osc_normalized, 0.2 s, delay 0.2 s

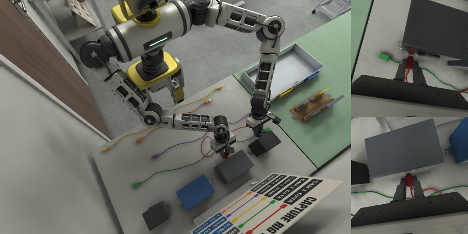R 547 75 53, 48 -1 -88, -2 -100 0, 18. L 551 287 53, 48 -1 -88, -2 -100 0, 18. Base. Camera 586 -208 926, -36 19 -91, 53 85 -3

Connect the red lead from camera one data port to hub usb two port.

[0.029, -0.001, -0.002, 0.000, 0.000, 0.000, 1.00, 0.034, -0.001, 0.001, 0.000, 0.000, 0.000, 0.99, 0.000, 0.000, 0.000]
